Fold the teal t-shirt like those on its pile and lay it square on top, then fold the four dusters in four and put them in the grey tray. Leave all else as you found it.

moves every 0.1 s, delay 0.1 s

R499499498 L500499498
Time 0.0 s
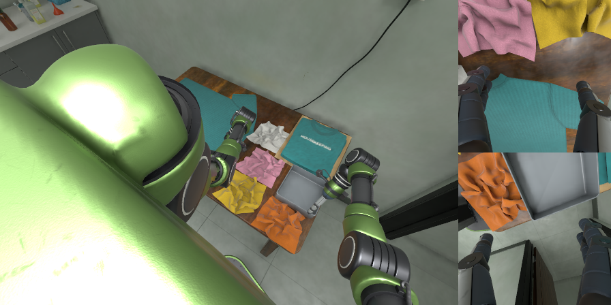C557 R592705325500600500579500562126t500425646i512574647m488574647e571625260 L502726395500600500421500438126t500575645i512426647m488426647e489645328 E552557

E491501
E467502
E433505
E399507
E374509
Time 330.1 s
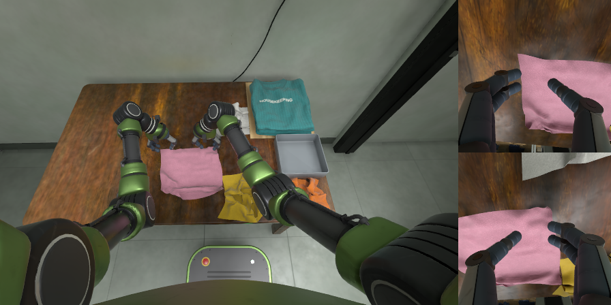C561 R472699371502600500600498503040t500471645i512528646m488528646e527637294 L424699370498600500600502504040t500529646i512472647m488472646e430645285 E500560

hold
L501499499
R501499499
hold
hold
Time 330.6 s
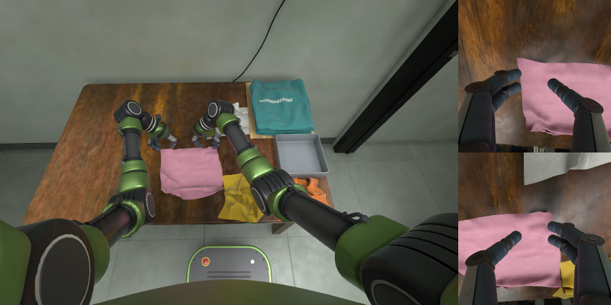C560 R472699372502600500600498504040t500471645i512528646m488528646e526636295 L424699370498600500600502504040t500529646i512472647m488472646e430645286 E500560

R501503499 L501503500
R501508500 L501508500
R501514501 L501514501
R501518502 L501518501
R501521501 L501521501
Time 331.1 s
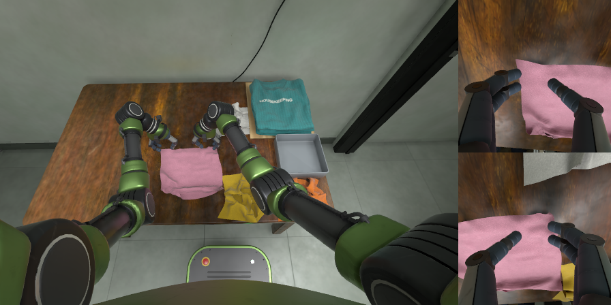C560 R472702373502600500600498504040t500471645i512528646m488528646e526636296 L424702371498600500600502504040t500529646i512472647m488472646e430645286 E500560

R501522500 L501522500
R501519499 L501519500
R501516499 L501516499
hold
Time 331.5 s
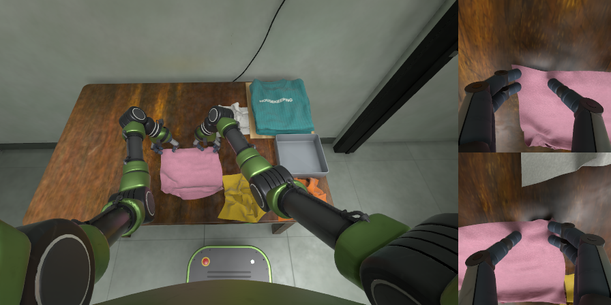C561 R472709373502600500600498504040t500471645i512528646m488528646e526634297 L425709371498600500600502504040t500529646i512472647m488472646e430644287 E500560

hold
L501501499
hold
hold
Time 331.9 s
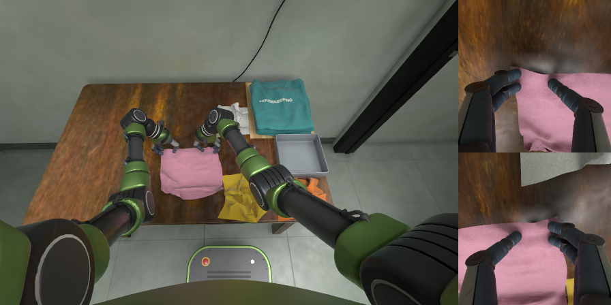C560 R472710373502600500600498504039t500471645i512528646m488528646e525634298 L425710371498600500600502504039t500529645i512472647m488472646e430644287 E500560

R500501499t500503500i500496500m500496500 L502501499t500496500i500505500m500504500
R498501499t500504500i500495500 L503500499t500495500m500505500
R497501498m500495500 L505500499i500506500
R497501498t500504500i500495500m500495500 L505500499t500495500i500506500m500505500
R497501498t500504500i500495500 L505500500t500496500i500506500m500505500
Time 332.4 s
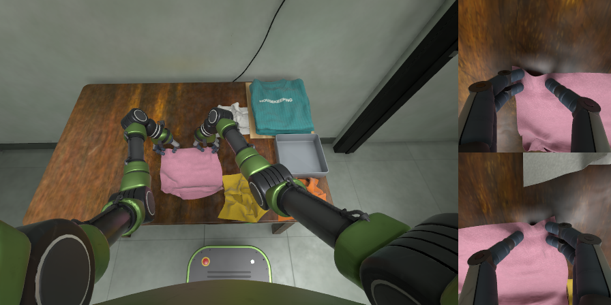C560 R471710374502600500600498504032t500475645i512524646m488524646e525633298 L425710371498600500600502504030t500524645i512477647m488477646e430644287 E500560

R497501498t500504500m500496500 L505500499t500496500i500506500
R496501498i500495500m500496500 L505500499t500496500i500506500m500505500
R496501498t500503501i500495500m500496500 L505500499t500496500i500506499m500505500
R496501498t500503501m500496500 L505500499t500496500i500506499
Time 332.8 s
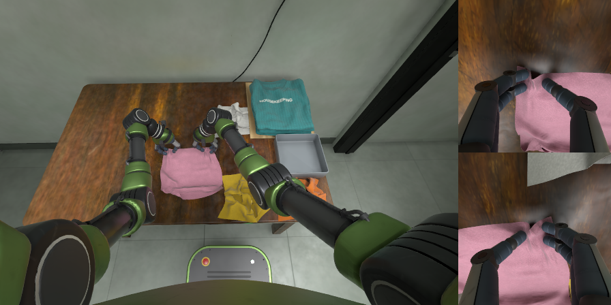C560 R470710373502600500600498504021t500480645i512518646m488519646e524633299 L427710371498600500600502504018t500519645i512485647m488483646e431644287 E500560

R496501498t500503501i500495500m500496500 L505500499t500496501i500505500m500505500
R496501498t500504500i500495500m500496500 L505500500i500504500m500505500
R496501498t500504500i500495500m500495500 L505500500t500496500i500504500m500505500
R496501498t500504500i500495500 L505501499t500495500i500505500m500505500
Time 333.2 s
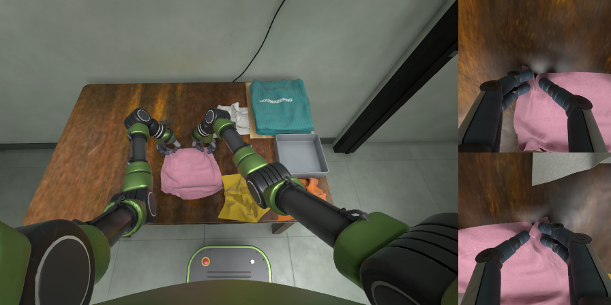C560 R468710373502600500600498504012t500485645i512513646m488515646e523632299 L428710371498600500600502504009t500514645i512489646m488487647e431645287 E500560

R497501498t500503501i500495500m500495500 L505500499m500505500
R498501498t500503501i500495500m500495500 L504500499t500496500i500505500m500505500
Rt500503501i500495500m500495500 Lt500496500i500505500m500505500
R500501498t500504500i500495500m500495500 Lt500495500i500506499m500506499
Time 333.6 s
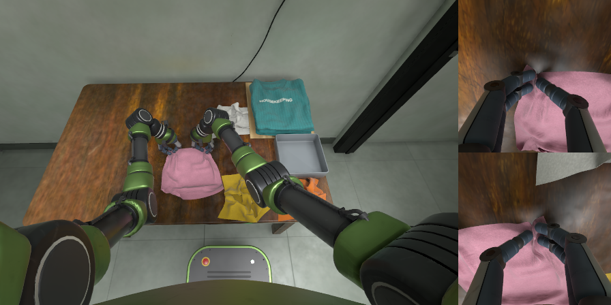C560 R467710373502600500600498504003t500489645i512508647m488510647e522632300 L429710372498600500600502504001t500510645i512492647m488491647e431645287 E500560

Rt500505500i500495500m500495500 Lt500495500i500507499m500507499
Rt500505500i500494500m500494500 Lt500500499i500504499m500507499
Rt500501499i500493499m500493499 Lt500500499i500503499m500507499
Rt500500499i500498499m500492499 Lt500493497i500506497m500505497
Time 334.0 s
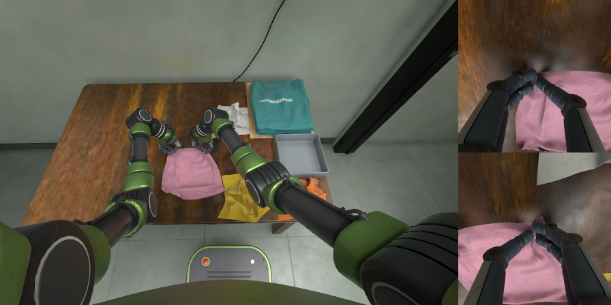C560 R467710374502600500600498504000t500491647i512507648m488508648e522631300 L429710372498600500600502504000t500511646i512494648m488494648e432645287 E500560

Rt500506497i500494497m500495497 Lt500488496i500509496m500507496
Rt500512496i500492496m500493496 Lt500485494i500511495m500509495
Rt500516494i500489495m500491495
Lt500486494
Ri500488495
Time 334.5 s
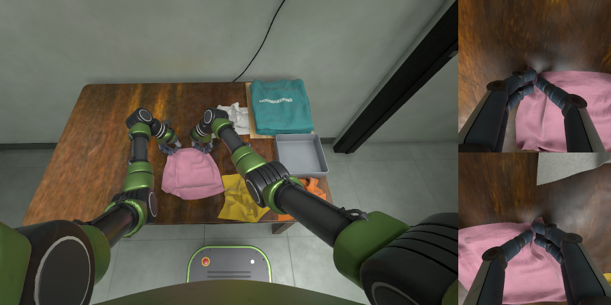C560 R467710373502600500600498504000t500491646i512506648m488506647e522631300 L429710372498600500600502504000t500510646i512494648m488494647e432645287 E500560

hold
hold
R501497498500501500500 L501497498
R501491497501501500500 L501491498501499500500
R502483495502502500500 L501484497502499500500
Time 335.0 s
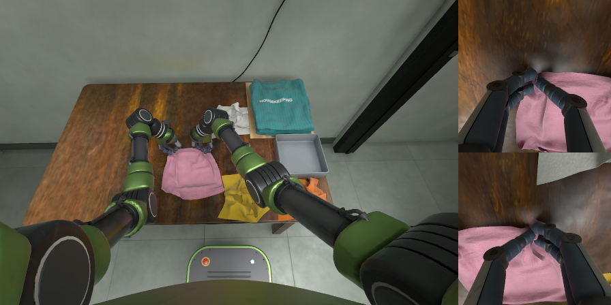C560 R467710373502600500600498503000t500492646i512504647m488505647e523632299 L430709372498600500600502504000t500509646i512494648m488494647e432645286 E500560

R502476494503502501500 L500476497504499500500
R503470493505502501500 L501469496505498500500i500511495
R503466493505503501500 L501465496505498500500
R504463494506503501500 L502463496505497499500
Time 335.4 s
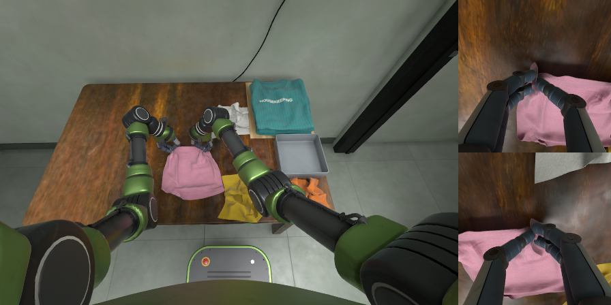C561 R467701371501600505600499501000t500492646i512504647m488505647e525637293 L430701370498600505600502506000t500508645i512494648m488495647e432647282 E500560

R505461495506504501500 L502461497506497499500
R506461496506504502500 L503461498506496499500
R507461497506504502500 L505461498507496499500
R509461498507504502500 L507461499507495498500
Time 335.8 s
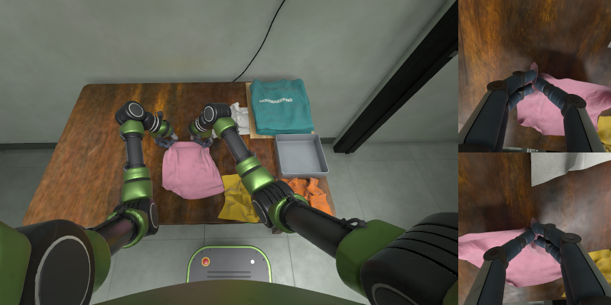C560 R468691371500599511600501497000t500492646i512504647m488506647e527640289 L430691370499599510600500509000t500508646i512494648m488495647e433648280 E500560

R512461499507504501500 L510460499508495498500
R514461500508504501500 L512461499508495498500
R516462500508505501500 L514461500508495498500
R517462501508505502500 L515462501508494498500
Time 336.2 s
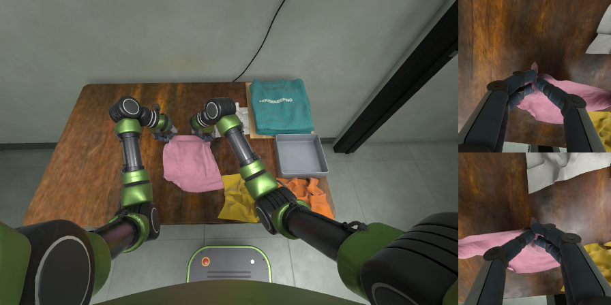C560 R472679371499598518600503493000t500492646i512504647m488506647e529643285 L433679370500598519599497514000t500508646i512494648m488495647e434649277 E500560

R519463501507505502500 L516463501507494498500
R519464501507504502500 L517464501507495498500
R519464501506504501500 L518464501507495498500
R519466502506503501500 L518465502506496499500
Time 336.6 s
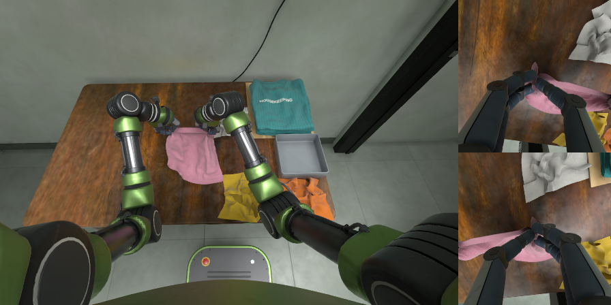C560 R477667372497596526599506489000t500492646i512504647m488505647e532645283 L438667371501596527598493520000t500508646i512494648m488495647e435650276 E500560

R520466504505503501500 L518466504506496499500
R521467506505503501500 L520467506505496499500
R522467508505503500500 L521467508505496499500
R522468510505503500500 L522468510505496500500
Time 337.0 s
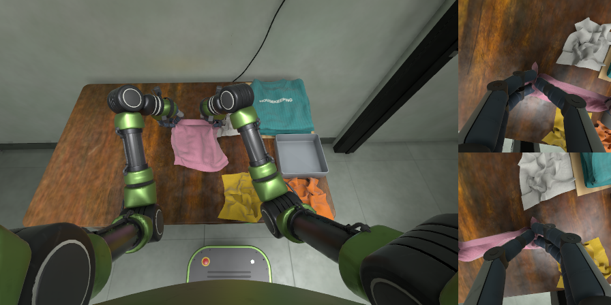C560 R484655374497594533599508485000t500492646i512504647m488505647e534645283 L445655373501594533597491524000t500508646i512495647m488495647e437649277 E500560

R523469511504503500500 L522469511505496500500
R522472511504503501500 L521473511504497500500
R520476510 L519476510503497500500
R517481508502502500500 L516481508
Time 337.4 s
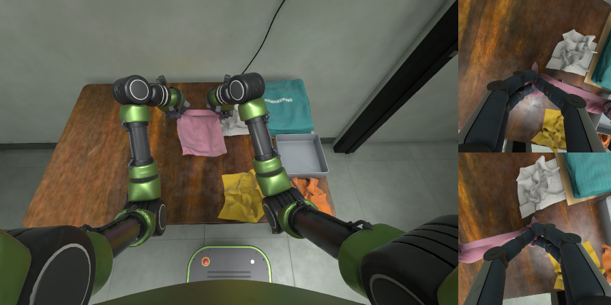C560 R489647377498593536598509483000t500492646i512504647m488505647e534644286 L450647377500593537596489527000t500508646i512495647m488495647e438648281 E500560

R513485506502501500500 L513485506502498500500
R509490504 L508490504
hold
hold
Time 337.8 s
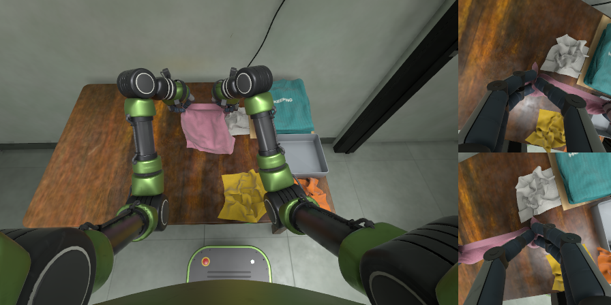C560 R493643379498592538598510482000t500492646i512504647m488505647e535643288 L455643379499592539595489529000t500508646i512495647m488495647e440646284 E500560

R501499499
hold
hold
hold
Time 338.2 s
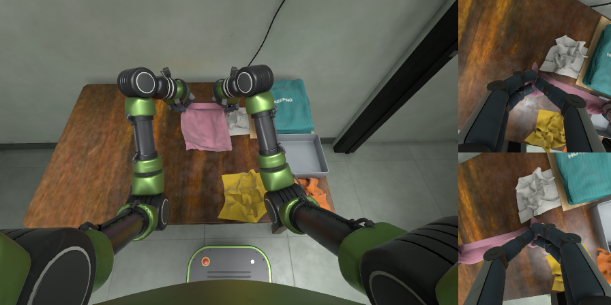C560 R494643379498592538598510482000t500492646i512504647m488505647e536643288 L455642379499592539595488529000t500508646i512495647m488495647e440646284 E500560

B500492500
B500477500
B500460501
B500450501
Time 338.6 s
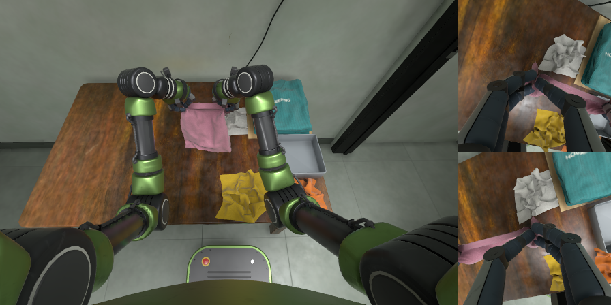C560 R502639380499592538598509482000t500492646i512504647m488505647e544639288 L463639380500592539595488528000t500508646i512495647m488495647e448642285 E500560

B500447501
B500453500
B500467500
B500485500
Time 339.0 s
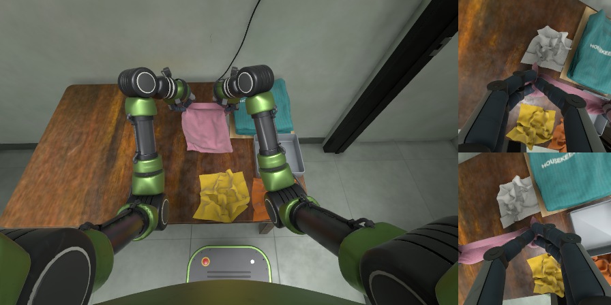C561 R504647379497592538598511483000t500492646i512504647m488505647e544647288 L465647379498592539595489529000t500508646i512495647m488495647e449651284 E500560

hold
hold
hold
hold
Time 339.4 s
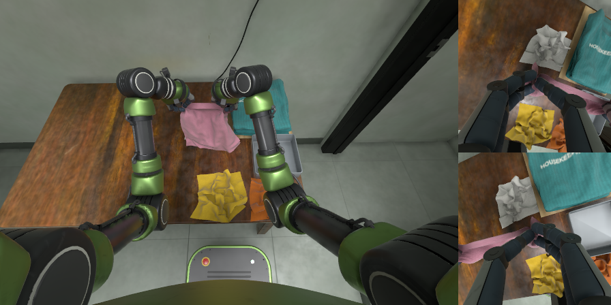C561 R500647379498592538598509483000t500492646i512504647m488505647e544647288 L461647378499592539595488529000t500508646i512495647m488495647e448651283 E500560

hold
hold
hold
hold
